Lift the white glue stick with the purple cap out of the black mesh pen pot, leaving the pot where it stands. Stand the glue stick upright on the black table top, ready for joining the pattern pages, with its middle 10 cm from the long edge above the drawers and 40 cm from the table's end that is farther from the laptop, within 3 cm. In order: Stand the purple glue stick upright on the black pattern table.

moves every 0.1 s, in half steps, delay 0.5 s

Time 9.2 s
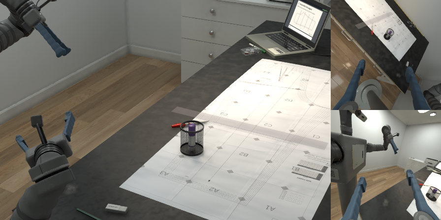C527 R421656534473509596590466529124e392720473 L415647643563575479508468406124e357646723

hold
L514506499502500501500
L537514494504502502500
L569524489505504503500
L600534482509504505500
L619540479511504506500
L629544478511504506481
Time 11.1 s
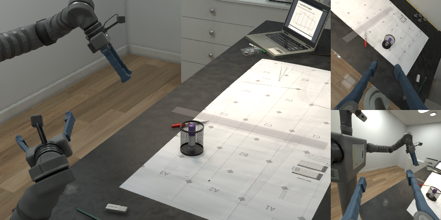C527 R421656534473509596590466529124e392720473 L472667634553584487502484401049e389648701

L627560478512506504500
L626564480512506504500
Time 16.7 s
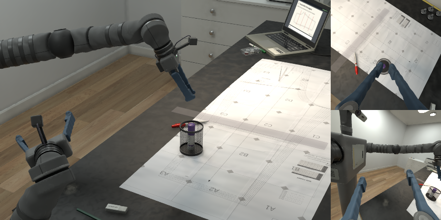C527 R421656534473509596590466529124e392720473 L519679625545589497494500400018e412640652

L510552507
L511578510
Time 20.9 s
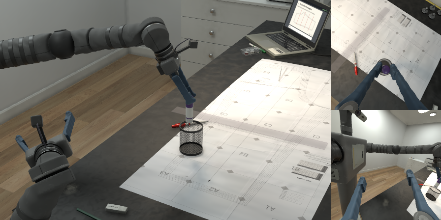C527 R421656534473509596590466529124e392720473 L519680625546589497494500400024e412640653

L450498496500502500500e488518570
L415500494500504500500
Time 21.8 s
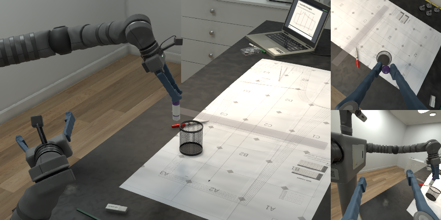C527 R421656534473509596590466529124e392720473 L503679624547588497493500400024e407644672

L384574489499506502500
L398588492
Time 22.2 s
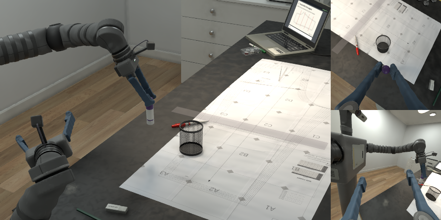C527 R421656534473509596590466529124e392720473 L481683621546589496490500401024e400647687

L466582496
L481566497
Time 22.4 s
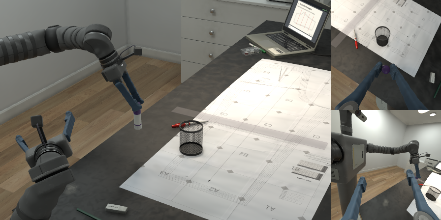C527 R421656534473509596590466529124e392720473 L471688620546589495489500401024e397651691

L491546500
L496532500
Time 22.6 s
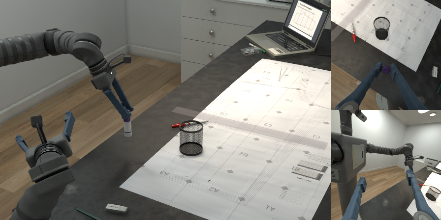C527 R421656534473509596590466529124e392720473 L464696620546589494487500401024e394656695

hold
L500508500500502500500
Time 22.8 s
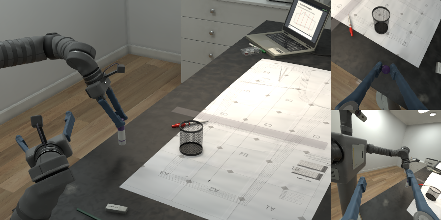C527 R421656534473509596590466529124e392720473 L460703619545589494487500401024e393661696

hold
hold
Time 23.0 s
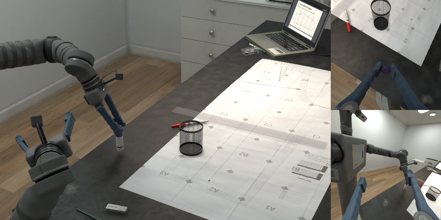C527 R421656534473509596590466529124e392720473 L459707619545589494487500401024e392663696

hold
L500502500500500500519
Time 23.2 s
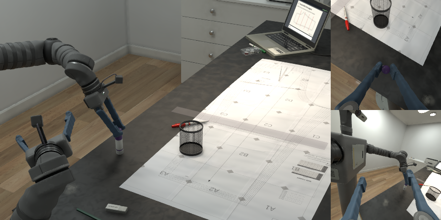C527 R421656534473509596590466529124e392720473 L459709619545589494487500401024e392664696

hold
hold
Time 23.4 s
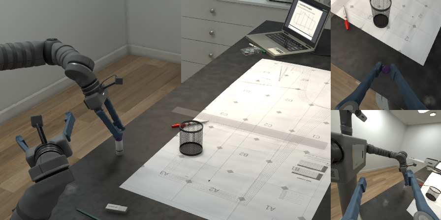C527 R421656534473509596590466529124e392720473 L459710619545589494486500401024e392664697

hold
hold
hold
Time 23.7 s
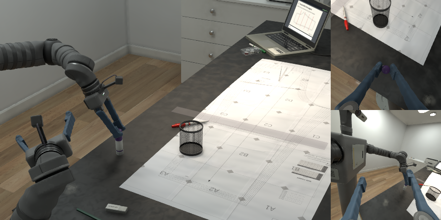C527 R421656534473509596590466529124e392720473 L459710619545589493486500401024e392665697

L498490499500500500508
L496474500
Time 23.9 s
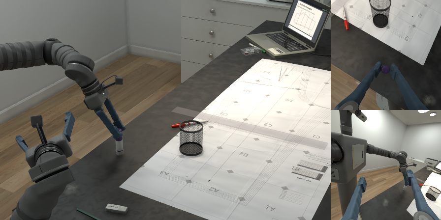C527 R421656534473509596590466529124e392720473 L459710619545589493486500401043e392665697

L486450501500500500519
L476424503
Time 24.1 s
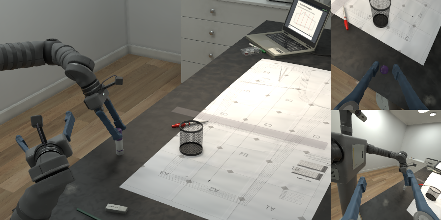C527 R421656534473509596590466529124e392720473 L459710619545589493486500401043e392665697

L465406506500500500514
L455398508
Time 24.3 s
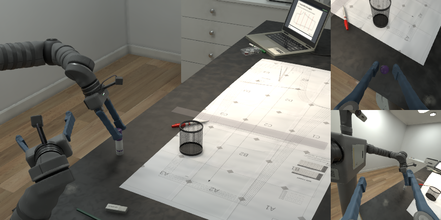C527 R421656534473509596590466529124e392720473 L459710619545589493486500401051e392665697

L452406509
L456424506
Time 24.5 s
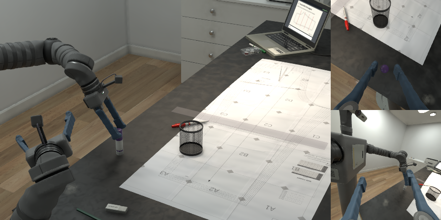C527 R421656534473509596590466529124e392720473 L459707619545589493486500401066e392663697

L469450504
L483472502
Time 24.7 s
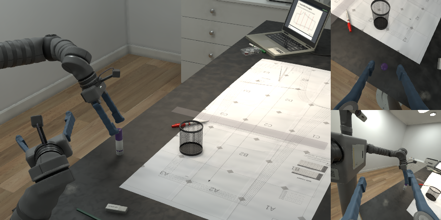C527 R421656534473509596590466529124e392720473 L456699620545589493486500401080e391658698

hold
hold
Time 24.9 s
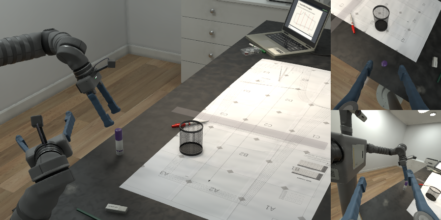C527 R421656534473509596590466529124e392720473 L452691620546589493486500401080e390653699

L500500500
hold
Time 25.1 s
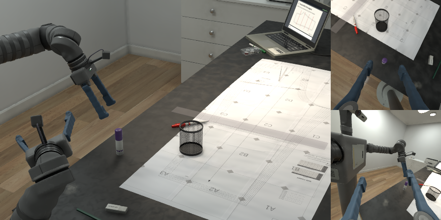C527 R421656534473509596590466529124e392720473 L449686621546589493486500401080e390649700

hold
hold
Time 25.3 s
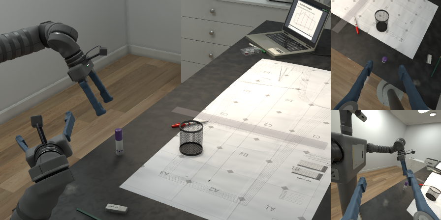C527 R421656534473509596590466529124e392720473 L448685621545589493486500401080e390648700

hold
hold
hold
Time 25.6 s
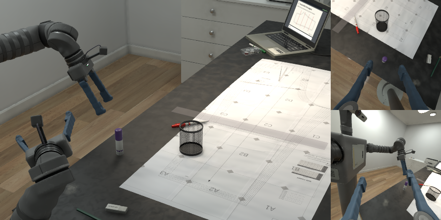C527 R421656534473509596590466529124e392720473 L448685621545589493486500401080e390648700

hold
hold
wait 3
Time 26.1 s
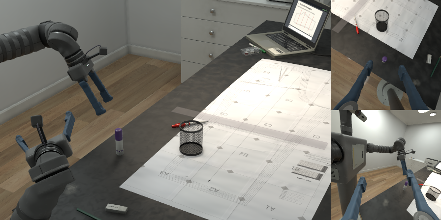C527 R421656534473509596590466529124e392720473 L448685621545589493486500401080e390648700

hold
hold
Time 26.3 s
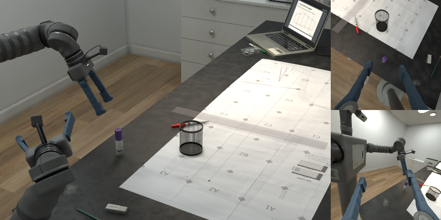C527 R421656534473509596590466529124e392720473 L448685621545589493486500401080e390648700

hold
hold
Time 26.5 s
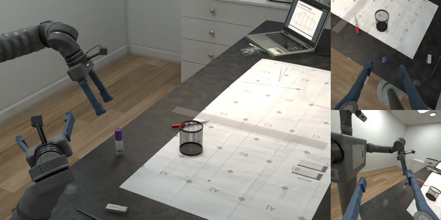C527 R421656534473509596590466529124e392720473 L448685621545589493486500401080e390648700

hold
hold
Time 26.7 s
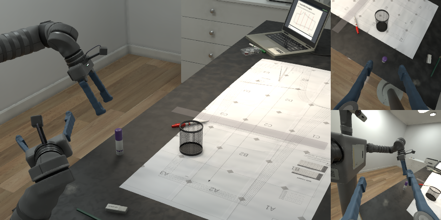C527 R421656534473509596590466529124e392720473 L448685621545589493486500401080e390648700

done
